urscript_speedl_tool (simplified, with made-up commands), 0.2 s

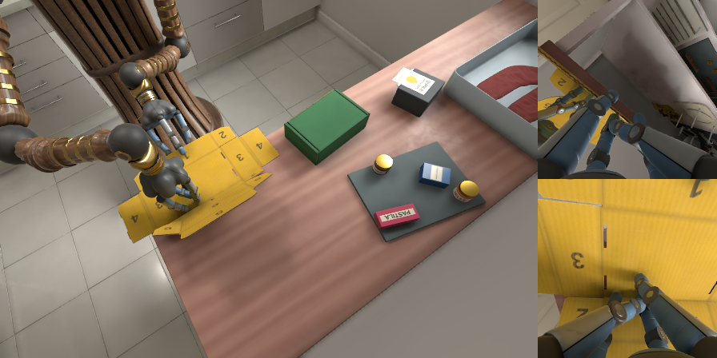R -321 765 347, 9 100 -3, 99 -9 -11, 0, tips 0 26 161, 24 6 188, -1 35 190, -31 4 189. L -373 793 545, 46 58 -67, -33 82 47, 0, tips 0 -27 161, 32 -3 190, -1 -35 190, -32 -3 189. Base. Camera 1575, -7 89 46, 100 8 0

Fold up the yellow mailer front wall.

right: speedl(in_tool([0.000, 0.000, 0.000, 0.00, 0.00, 0.00]), a=5)
right: rq_move(255)
right: set_thumb([0.000, 0.000, 0.000])
right: set_index([0.000, 0.000, 0.000])
right: set_middle([0.000, 0.000, 0.000])
right: set_ring([-0.006, 0.000, 0.000])
left: speedl(in_tool([-0.006, -0.113, -0.055, 0.00, 0.00, 0.00]), a=5)
left: rq_move(255)
left: set_thumb([0.000, 0.000, 0.000])
left: set_index([0.000, 0.000, 0.000])
left: set_middle([0.000, 0.000, 0.000])
left: set_ring([0.006, 0.001, 0.000])
set_base([0.000, 0.000, 0.00])
